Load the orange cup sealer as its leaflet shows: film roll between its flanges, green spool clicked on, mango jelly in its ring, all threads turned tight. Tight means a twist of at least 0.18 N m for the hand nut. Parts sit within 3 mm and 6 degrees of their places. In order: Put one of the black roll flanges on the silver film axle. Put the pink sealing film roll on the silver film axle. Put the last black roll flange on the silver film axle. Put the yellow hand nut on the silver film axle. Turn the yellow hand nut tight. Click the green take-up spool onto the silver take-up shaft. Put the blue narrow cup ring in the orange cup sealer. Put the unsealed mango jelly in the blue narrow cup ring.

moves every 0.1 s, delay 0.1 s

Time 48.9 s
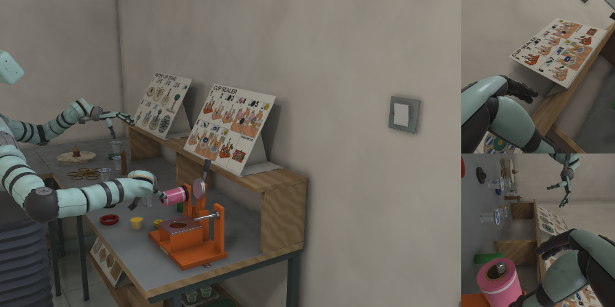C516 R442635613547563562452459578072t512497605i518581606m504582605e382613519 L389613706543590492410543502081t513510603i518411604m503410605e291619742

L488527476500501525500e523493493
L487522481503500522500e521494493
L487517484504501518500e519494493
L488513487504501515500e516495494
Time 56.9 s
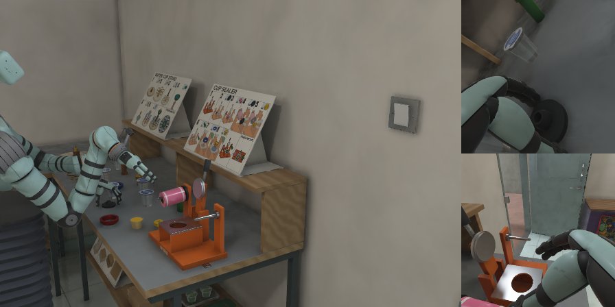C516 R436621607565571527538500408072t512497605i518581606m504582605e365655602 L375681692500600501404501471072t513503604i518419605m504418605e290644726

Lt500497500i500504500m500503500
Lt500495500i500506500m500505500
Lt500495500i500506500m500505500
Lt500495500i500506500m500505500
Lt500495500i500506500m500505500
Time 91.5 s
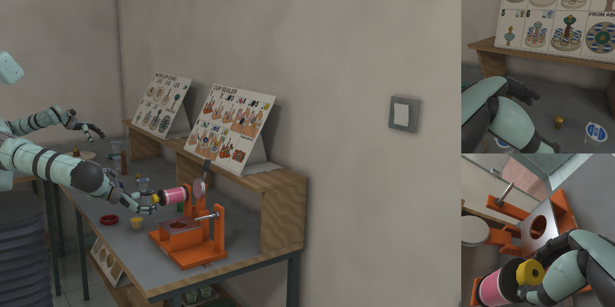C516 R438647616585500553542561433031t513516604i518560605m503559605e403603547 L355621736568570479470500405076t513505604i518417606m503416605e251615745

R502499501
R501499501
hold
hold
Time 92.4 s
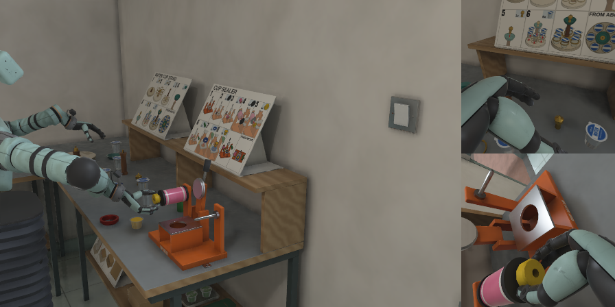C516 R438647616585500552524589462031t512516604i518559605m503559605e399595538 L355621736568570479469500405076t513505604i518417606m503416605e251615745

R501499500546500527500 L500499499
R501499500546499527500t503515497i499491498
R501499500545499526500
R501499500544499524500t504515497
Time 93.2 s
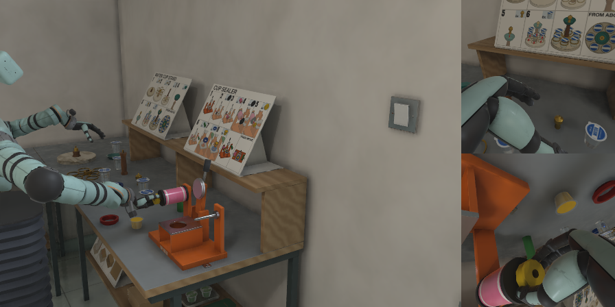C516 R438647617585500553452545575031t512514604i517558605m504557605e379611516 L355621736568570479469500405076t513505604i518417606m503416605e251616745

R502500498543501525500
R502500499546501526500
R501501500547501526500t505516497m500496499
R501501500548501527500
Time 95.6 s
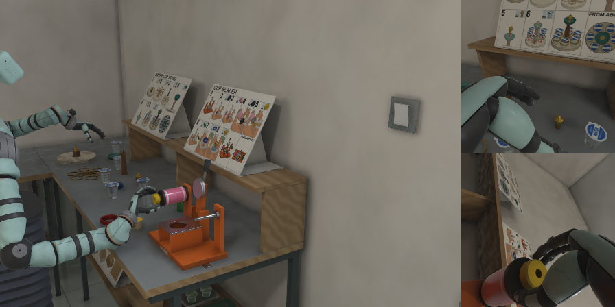C516 R438647617585500552456445571046t512510604i518568606m503569605e358650528 L355621736568570479470500405076t513505604i518417606m503416605e251615745

R500498498454500474500
R499498500454500474500
R498498501454499474500
R498498501458499477500
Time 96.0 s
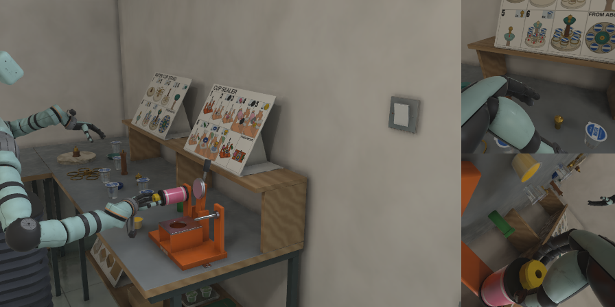C516 R438647617585499553449524583046t512510604i518568606m503569605e375619516 L355621736568570479470500405076t513505604i518417606m503416605e251615745

R500497499463500479500e542413513
R502496496462501478500e531433520
R501498495457501476500e524457522
R498500496453501475500e522481524
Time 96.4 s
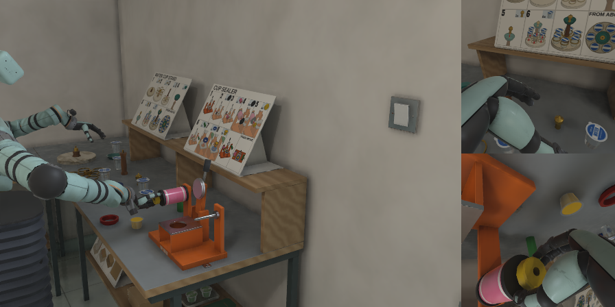C516 R439646617585497552471581551047t513509604i518568606m503569605e389590524 L355621736568571479470500405076t513505604i518417606m503416605e251615745

R497500499452501476500
R498500501453500475500
R498499502453500474500
R498499502454501474500t500506500i500495500m500495500
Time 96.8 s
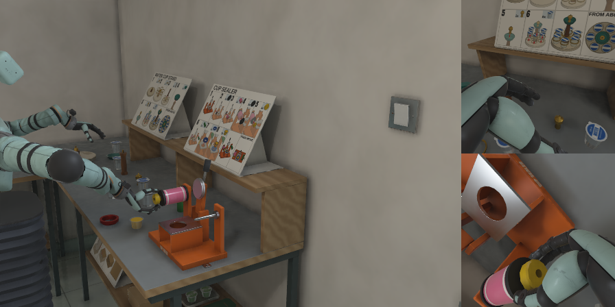C516 R439646615585500553517595474046t513510604i518568606m503569605e398593536 L355621736568571479470500405076t513505604i518417606m503416605e251616745

R498499503454501473500
R498499504463501478500i500495500m500495500
R498499503482501489500t500504500i500494500m500495500
Rt500504500i500494500m500495500
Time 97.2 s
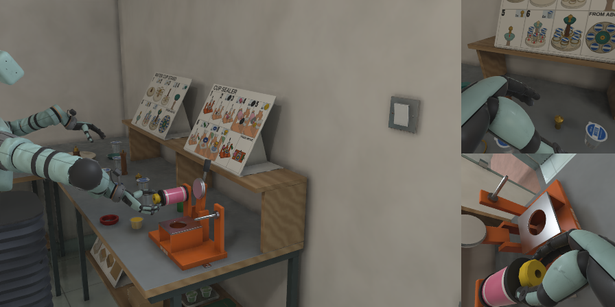C516 R439646616585500553541562433036t513515604i518563606m503563605e403602547 L355621736568571479470500405076t513505604i518417606m503416605e251615745

Rt500504500i500499500m500501500
Rt500502500i500497499m500499500
R499499500509500505500t500507499i500493498m500497499
R499500500528500516500t501512498i499490498m500495499
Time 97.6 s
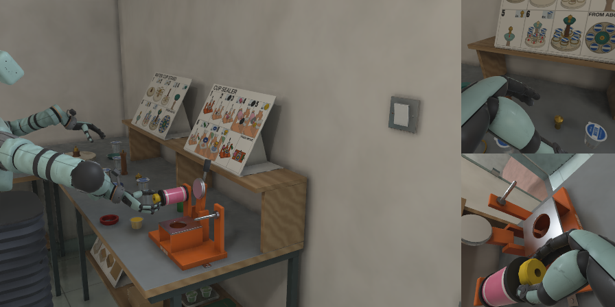C516 R439646616585500553540566436033t512516605i518561605m503562605e403602546 L355621736568570479470500405076t513505604i518417606m503416605e251615745

R499500499541500524500t501513497i499490498m500495499
R499499499545500526500t501514497i499490498m500495499
R499499500546499527500
R499499500547499527500
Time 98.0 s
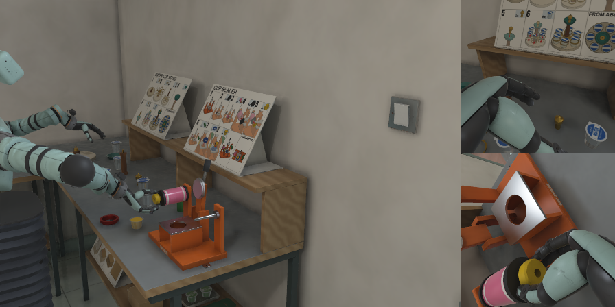C516 R439647616586500552510598484031t513517604i518560605m503561605e396592532 L355621736568570479469500405076t513505604i518417606m503416605e251616745

R499499500546499526500
R499498500544499525500
R499498501542498524500
R498499502538498522500
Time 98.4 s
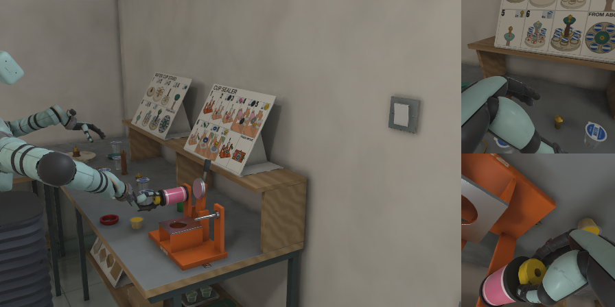C516 R439647616586500552470582550031t513517604i518561605m503561605e387593522 L355621736568570479469500405076t513505604i518417606m503416605e251616745

R498500502535499520500
R498500501537500521500
R499499499542501523500
R500499499545501525500t500517496i499493498m500498499
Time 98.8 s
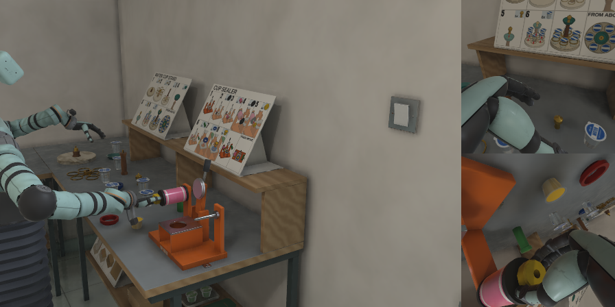C516 R439647617585501553449528581031t513515605i518558605m503559605e372625517 L355621736568571479469500405076t513505604i518417606m503416605e251616745

R499499499546501526500
R499499500547501526500
R499499500547501526500
R499499500547501526500
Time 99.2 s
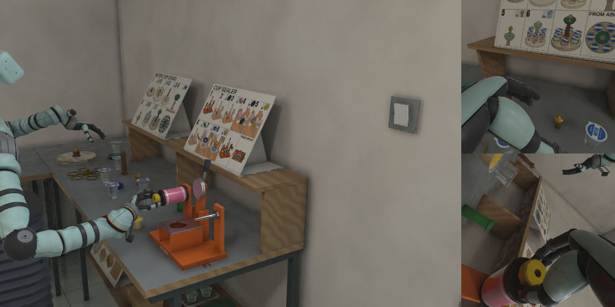C516 R439647617584501554454450573031t512517604i518560605m503561605e357651530 L355621736568571479470500405076t513505604i518417606m503416605e251616745

R498499500547501526500t501514498i500490498m501495499
R498499500547501527500
R499499500546501527500
R499499500546501526500
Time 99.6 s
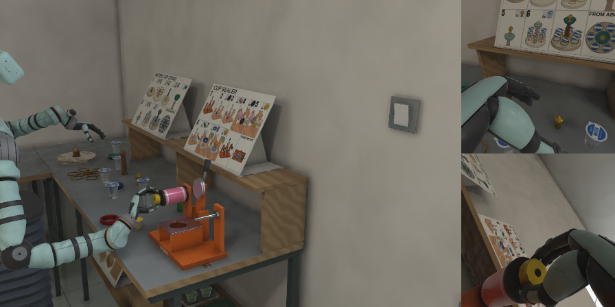C516 R439647617584500554489402518031t512517605i519560605m504562605e344665550 L355621736568570479470500405076t513505604i518417606m503416605e251615745

R499499500546501527500
R499499500536501521500
R499499500518501510500
R499499500506500504500t501507499i499495499m500497499
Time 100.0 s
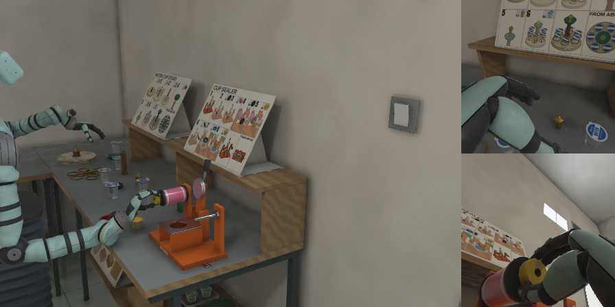C516 R439647617585499553523410462031t511518605i519561605m504562606e333670567 L355621736568570479470500405076t513505604i518417606m503416605e251616745

Rt501500500i501500500m500499500
R499499499490500495500t501499500i500501500m500501500
R499499500471500483500t500498500i500501500m500501500
R500500500458500475500t500498500i500502500m500502500
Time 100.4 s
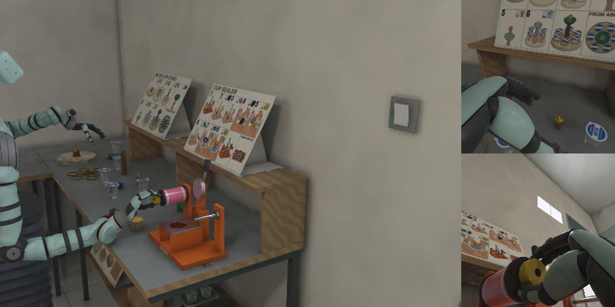C516 R438647617585500553518406471034t512516605i519562606m504563606e337669561 L355621736568570479470500405076t513505604i518417606m503416605e251616745

R500500498454500473500t499497500i500503500m500503500
R500500498453499473500t500494500i500506500m500506500
R500499499453499473500i499505500m500504500
R500499499453500473500
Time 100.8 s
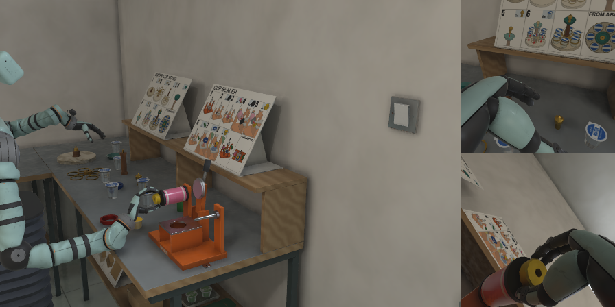C516 R439647617585500552476410538043t512512605i519567606m504568606e350660540 L355621736568570479469500405076t513505604i518417606m503416605e251616745

R499499499453500473500t501499500
R499498499453499474500
R500498499452499474500
R500498499453500473500
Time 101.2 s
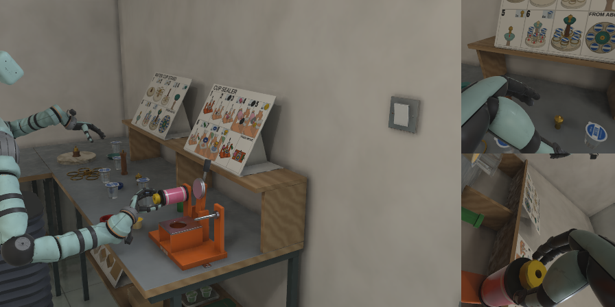C516 R439647617585500553449473582046t513510605i518569606m504569606e364640522 L355621736568570479470500405076t513505604i518417606m503416605e251616745

R499498500454499474500
R498498501456499476500
R499498500461500478500
R500497498463500478500e536423517
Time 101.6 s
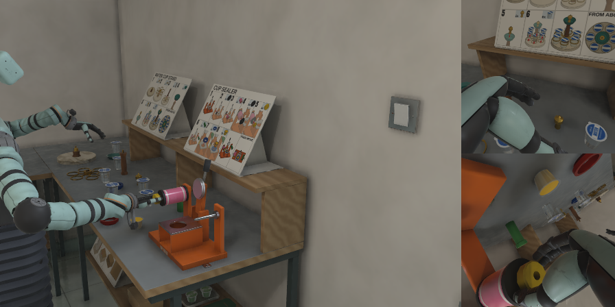C516 R438647618585499553454549574047t513509605i518569606m504569606e383604518 L355621736568571479470500405076t513505604i518417606m503416605e251616745

R501496495460501477500e526447521
R500499495455501476500
R498500497452501475500
R498499500452501475500
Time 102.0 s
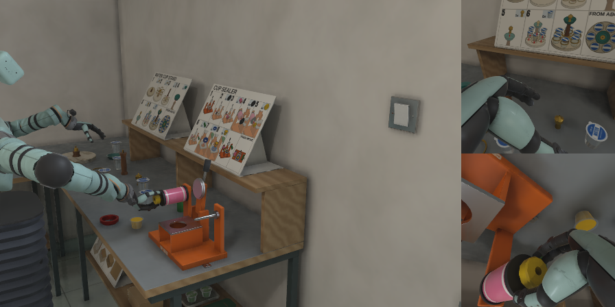C516 R439646616585498553490598519047t513510605i518569606m504569606e393589528 L355621736568570479470500405076t513505604i518417606m503416605e251616745

R498500501453500475500
R498500502453500474500t500502500i500498500m500497500
R498499503454501473500t500505500i500495500m500494500
R498498503456501474500
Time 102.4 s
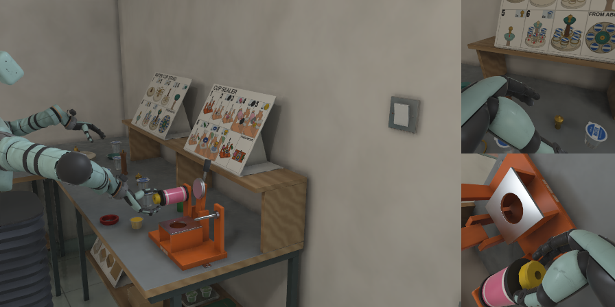C516 R439647616585500553526587458045t513510605i518568606m504567606e401597542 L355621736568571479470500405076t513505604i518417606m503416605e251616745

R498499503472501483500t500504500i500495500m500494500
R498500503491501494500t500504500i500494500m500494500
Rt500505500i500494500m500497500
Ri500499499m500500499
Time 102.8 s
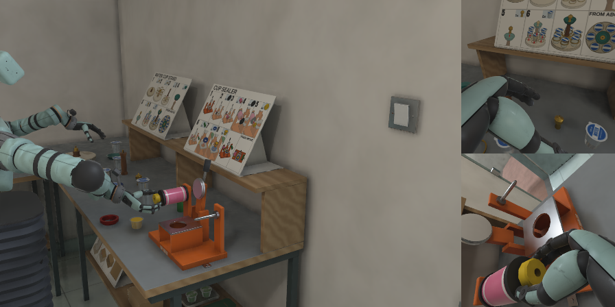C516 R439646616585500553542561432034t513515605i518562606m504561606e403603547 L355621736568570479470500405076t513505604i518417606m503416605e251615745

R499499500503500501500t500504499i499496499m500497499
R499499500518500510500t500508498i499493498m500495498
R499499499536500521500t501513497i499489498m500493498
R499499499544500526500t501514497
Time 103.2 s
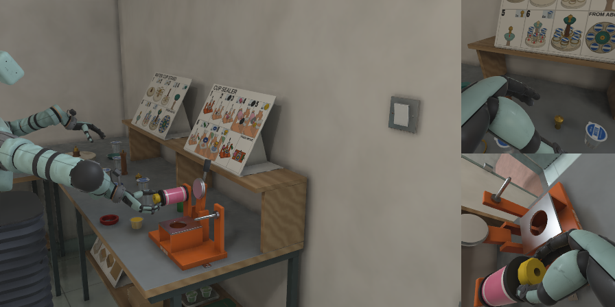C516 R439647616585500552533577446032t513516605i518561605m504560605e401598542 L355621736568570479470500405076t513505604i518417606m503416605e251616745

R499499499546499527500
R499499499547499526500t502514497
R499499499547499526500
R499499500546499527500
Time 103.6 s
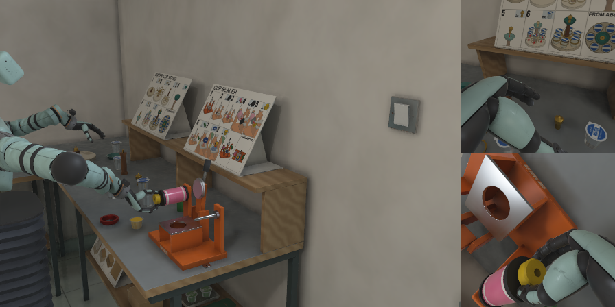C516 R439647617586499552494599511031t512517604i518560605m504560605e393590528 L355621736568570479469500405076t513505604i518417606m503416605e251616745

R499498500546499527500
R498499501542498524500
R498500501537498521500
R499500500536499521500
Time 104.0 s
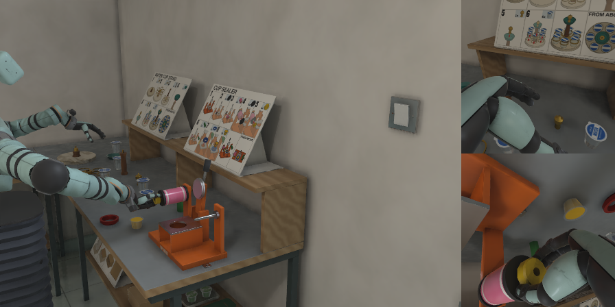C516 R439647617585500553456556570031t514515604i518559605m504558605e383603518 L355621736568570479469500405076t513505604i518417606m503416605e251616745

R499500499540500523500t499516497i500493498m500498500
R499500498544501525500
R499500499546501526500
R499500499547501526500t503516497
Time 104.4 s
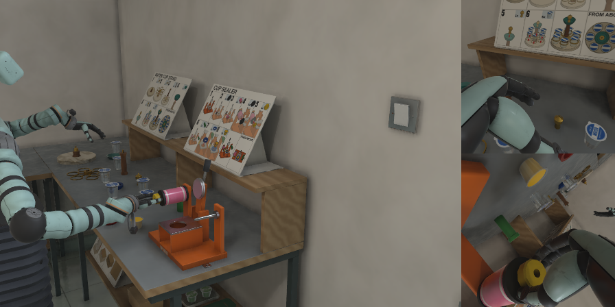C516 R439647617584501554447485583031t511516604i518559605m503559605e365638521 L355621736568570479470500405076t513505604i518417606m503416605e251616745

R499500499547502526500
R499500500547502527500
R498500500547501527500t504514497i499491498m500495498
R498500500547501526500
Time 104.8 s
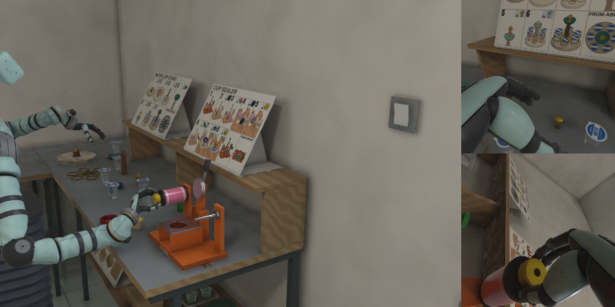C516 R439647617585501553466423555031t511517604i518560605m503560606e352658538 L355621736568571479470500405076t513505604i518417606m503416605e251616745

R498500501547501527500
R498500501547501527500
R498500501547501527500
R498500501541500524500
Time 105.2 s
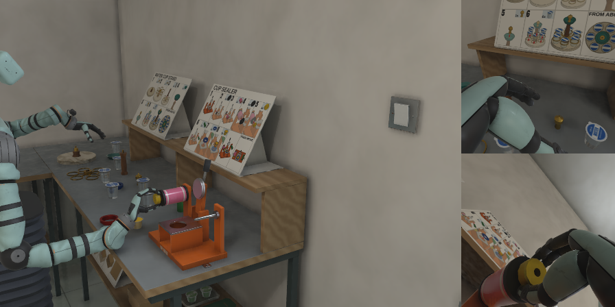C516 R439647617585500553507401489031t512517604i518561605m503560605e338668560 L355621736568571479470500405076t513505604i518417606m503416605e251616745

R498500501524500514500
R498500501509501505500t502509499i500494499m500497500
R498500500503501502500t501502500i500498500m500499500
R498499500496500498500t500499500i500501500m500501500
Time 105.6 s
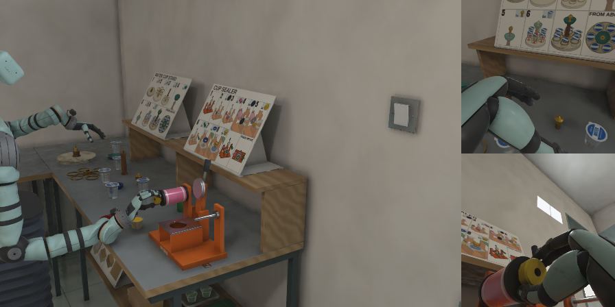C516 R439647617585499553524411460032t512517604i518561605m503561606e333670568 L355621736568570479470500405076t513505604i518417606m503416605e251616745

R498499501477500488500t500498500i500501500
R499500500461500478500t500498500i500502500m500502500
R500501499455499474500t500498500i500502500m500502500
R500500499453499473500t501495500i500505500m500506500
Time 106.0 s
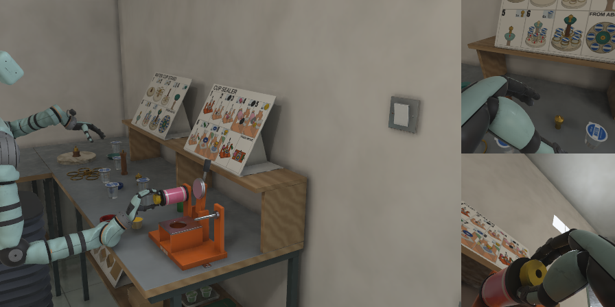C516 R439647617585500552501400499036t512515604i518563605m503563606e343666552 L355621736568570479470500405076t513505604i518417606m503416605e251616745

R500500499453500473500i500505500
R500499499453500473500
R499499499453499474500
R499499498453499474500
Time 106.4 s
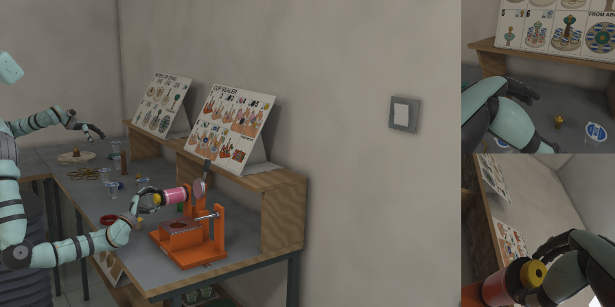C516 R439647617585500552462432562045t512510604i518568605m503568606e356653532 L355621736568570479470500405076t513505604i518417606m503416605e251616745

R500499498453500473500
R500499499454500473500
R499498500454499474500
R499498501455499475500
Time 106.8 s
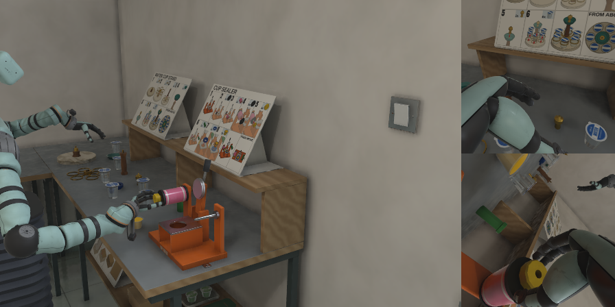C516 R439647617585499553448518584046t512510604i518568605m503569606e371627517 L355621736568570479470500405076t513505604i518417606m503416605e251616745

R499497501459499477500
R500496499462500478500e541414516
R501496495460502477500e530439523
R500499494455502476500e523464523
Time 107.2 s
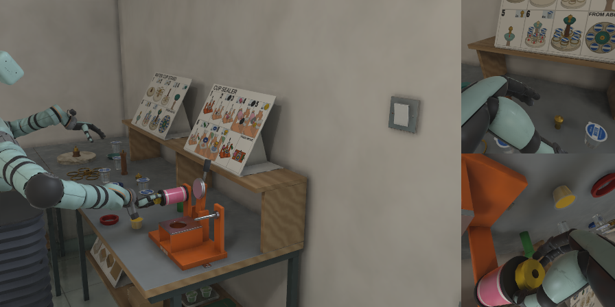C516 R439646618585497553465572560047t513509604i518568605m503569606e388593522 L355621736568571479470500405076t513505604i518417606m503416605e251616745

R498501496452501475500
R498500499452500475500
R498500501452500475500
R498499503453501474500t500502500i500499500m501498500
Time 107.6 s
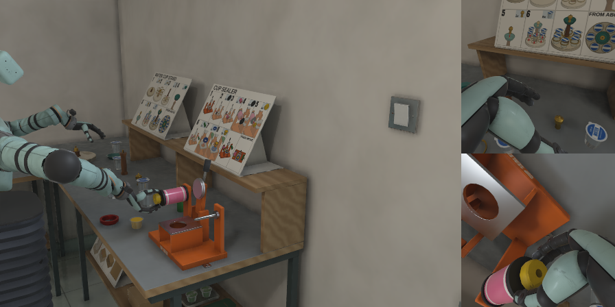C516 R439647616585499553504600496046t513509604i518568605m503569606e397592533 L355621736568571479470500405076t513505604i518417606m503416605e251616745

R498499503454501473500t500506500i500495500m501494500
R498499503454501474500
R498499503468501481500t500505500i500495500m500494500
R498499503488500492500t500504500i500495500m500494500
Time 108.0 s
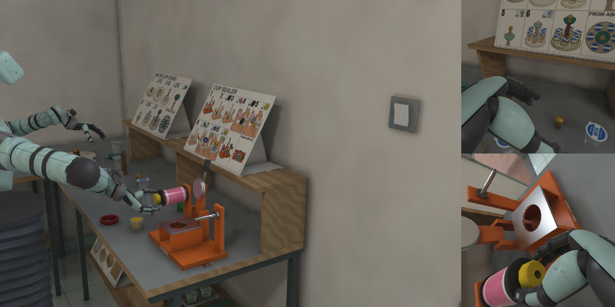C516 R439646616585501553540566436037t513514604i518564605m504563606e403602547 L355621736568571479470500405076t513505604i518417606m503416605e251616745

R498500501t500504500i500494500m500497500
Rt500501500i500499500m500499499
Rt500504499i500497499m500497498
R499500500514501508500t500509498i499494498m500495498
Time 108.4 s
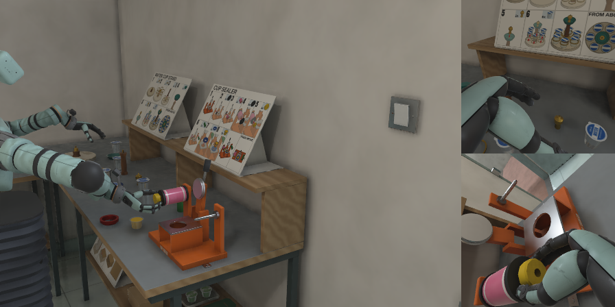C516 R439646616585500553542561433034t513516605i518562606m504562606e403603547 L355621736568571479470500405076t513505604i518417606m503416605e251616745

R499500500533500519500
R499499499544500525500e487473469
R499499499546500527500t500510498i500494499
R499499499546499527500t500512498m500496499
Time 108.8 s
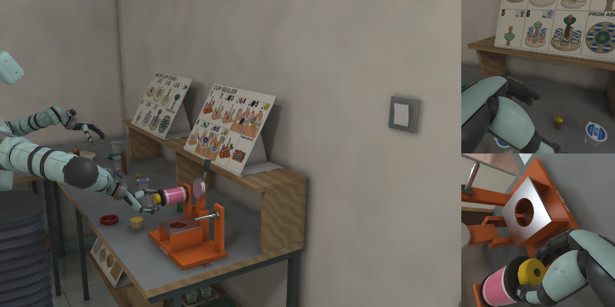C516 R439647616586499552517595473032t513516604i518560605m504561605e398594536 L355621736568570479469500405076t513505604i518417606m503416605e251616745

R499499500547499527500t501514497i500493499
R499499500547499527500m500495499
R499498500547498526500
R498499501543498524500
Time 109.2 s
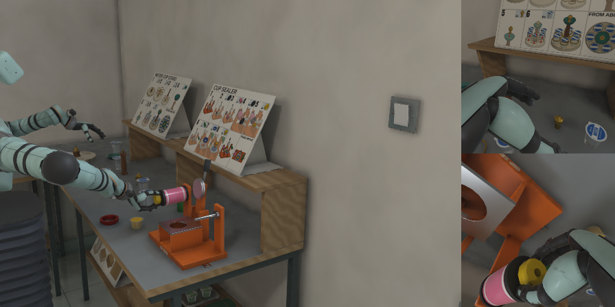C516 R439647617586499552475587542031t513517604i519561605m504561605e389592523 L355621736568570479469500405076t513505604i518417606m503416605e251616745

R498500502537498522500
R498500501535499521500
R499500500539500522500t499515498i499495499m500498500
R500500499544501524500
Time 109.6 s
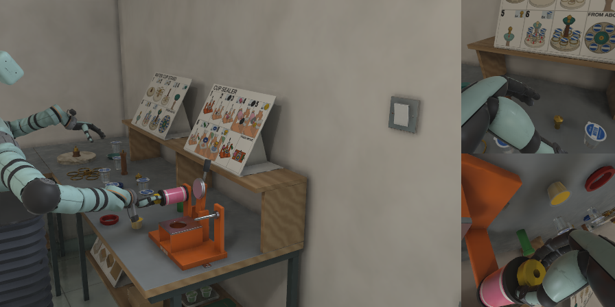C516 R439647617584501554450537578031t513515604i518558605m503559605e375620517 L355621736568571479469500405076t513505604i518417606m503416605e251616745

R499500499546501526500
R499499500546501526500
R499499500547501526500t503514497m500495498
R499500500547502526500
